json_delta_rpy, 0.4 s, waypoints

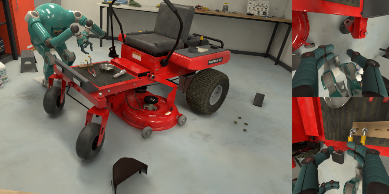R 664 30 594, 15 49 -86, -5 -86 -50, 32, tips 0 -25 146, 12 24 146, -12 24 146. L 489 56 595, 3 -44 -90, -16 -89 43, 32, tips 0 25 145, 12 -24 146, -12 -24 146. Base. Camera 2377 -1113 1189, -58 68 -45, 73 68 10

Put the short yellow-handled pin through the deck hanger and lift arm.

{"right": {"position": {"x": 3.1, "y": -10.3, "z": -8.0}, "rotation": {"roll": 0.0, "pitch": 0.0, "yaw": -0.5}, "grip": 0.18, "thumb": {"thumb_x": 0.0, "thumb_y": 9.0, "thumb_z": -2.0}, "index": {"index_x": 0.0, "index_y": -6.0, "index_z": -1.0}, "middle": {"middle_x": 0.0, "middle_y": -6.0, "middle_z": -1.0}}, "left": {"position": {"x": -0.2, "y": -0.1, "z": -0.2}, "rotation": {"roll": 0.0, "pitch": -0.2, "yaw": -0.1}, "thumb": {"thumb_x": 0.0, "thumb_y": 0.3, "thumb_z": 0.8}, "index": {"index_x": 0.0, "index_y": -0.2, "index_z": -0.6}, "middle": {"middle_x": 0.0, "middle_y": -0.2, "middle_z": -0.6}}}
